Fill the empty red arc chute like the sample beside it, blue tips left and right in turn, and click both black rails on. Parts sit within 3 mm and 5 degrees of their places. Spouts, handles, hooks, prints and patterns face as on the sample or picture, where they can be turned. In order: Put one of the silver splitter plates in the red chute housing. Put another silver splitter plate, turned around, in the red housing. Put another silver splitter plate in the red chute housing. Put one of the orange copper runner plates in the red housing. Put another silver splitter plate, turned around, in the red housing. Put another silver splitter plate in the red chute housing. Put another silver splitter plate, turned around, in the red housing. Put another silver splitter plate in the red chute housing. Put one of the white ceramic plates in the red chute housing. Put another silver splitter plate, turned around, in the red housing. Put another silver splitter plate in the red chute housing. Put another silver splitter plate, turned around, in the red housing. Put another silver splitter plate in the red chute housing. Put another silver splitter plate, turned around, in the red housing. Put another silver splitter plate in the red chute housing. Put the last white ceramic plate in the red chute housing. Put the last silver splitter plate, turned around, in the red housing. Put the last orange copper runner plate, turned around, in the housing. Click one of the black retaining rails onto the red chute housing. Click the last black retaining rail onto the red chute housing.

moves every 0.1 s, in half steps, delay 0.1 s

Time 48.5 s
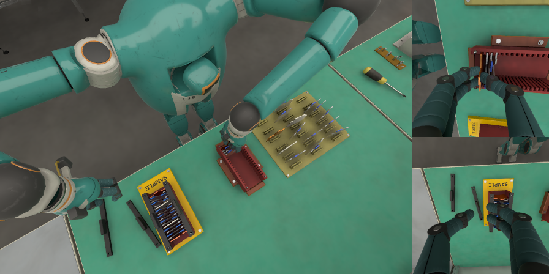C569 R434619254500600500585500553021t500480645i512518647m488518647e369573288 L519659304495600507550509414000t500506645i512493646m488493646e570563344

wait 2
L500498500t500483491i500514493m500514494
L500496500t500494497i500505498m500505498
Lt500501500i500499500m500499500
L500496500t500502500i500498500m500498500
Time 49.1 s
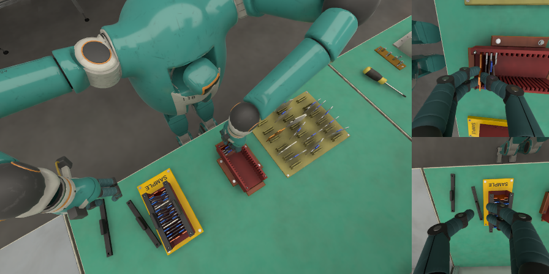C569 R434619254500600500585500553021t500480645i512518647m488518647e369573288 L519659304495600507550509414000t500507645i512492646m488493646e570563344

L500494500t500503500i500497500m500497500
L500492500t500504500i500496500m500496500
L500482500
L500472500t500504500m500497500
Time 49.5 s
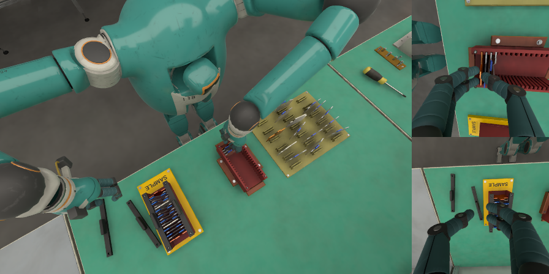C569 R434619254500600500585500553021t500480645i512518647m488518647e369573288 L519658304495600507550509414005t500511645i512489646m488489646e570562345

L500458500m500498500
L502450501i500499500m500498500
L509464507499500502500t500501500
L522486517495500506500e528486532
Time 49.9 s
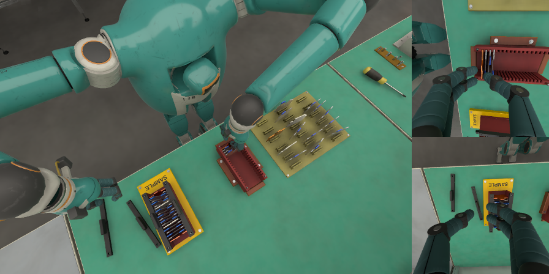C569 R434619254500600500585500553021t500480645i512518647m488518647e368573288 L520648304495600507550508414010t500514645i512487646m488487646e572558349

L552498538490500515500
L580500563487500523500
L599498578483500528500
L605500583482502532500
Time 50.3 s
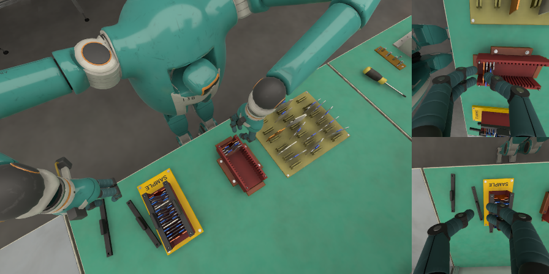C569 R434619254500600500585500553021t500480645i512518647m488518647e368573289 L532648315482598498549508413011t500514645i512487646m488486646e591560372

L609500585481502534500e576550695
L610500584481500531500e543550694
L611500582481500531500e513544681
L609506581484500530500
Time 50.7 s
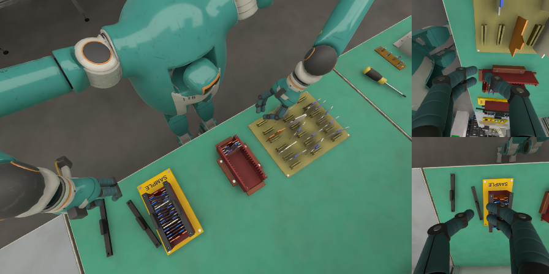C569 R434619255500600500585500553021t500480645i512518647m488518647e368573289 L556648333459590485547507412011t500515645i512487646m488486646e602571414

L598514572483500528500
L580524560486502522500
L552526538492502514500
L525524517495500506500
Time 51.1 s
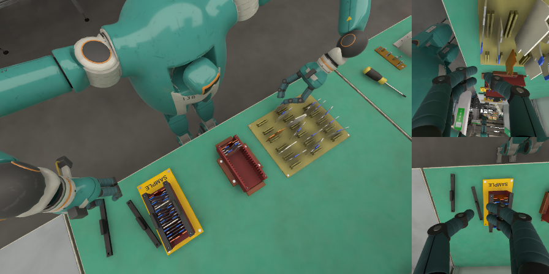C569 R434619255500600500585500553021t500480645i512518647m488518647e369573288 L575651349443578475546505411011t500515645i512487646m488486646e599575431

L508516503
hold
hold
hold
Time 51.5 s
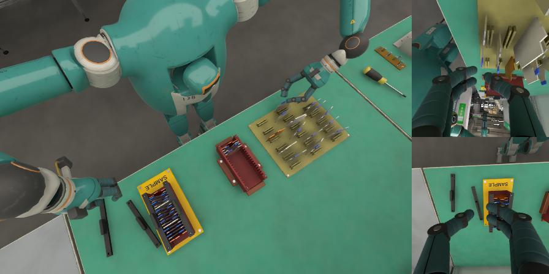C569 R434619254500600500585500553021t500480645i512518647m488518647e368573288 L577654350441577474546505411011t500515645i512487646m488486646e599576431

hold
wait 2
L500510500
L500522500
L500532500502500501500
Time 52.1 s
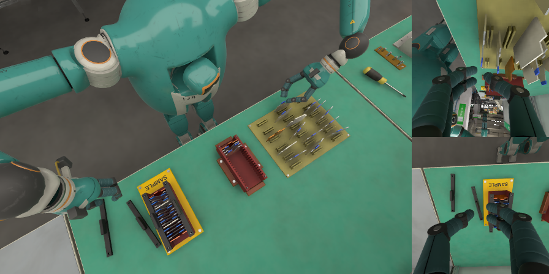C569 R434619254500600500585500552021t500480645i512518647m488518647e368573288 L577655350441577474546504411011t500515645i512487646m488486646e600576430

L500536500
L501530498
L500518500
L500508500
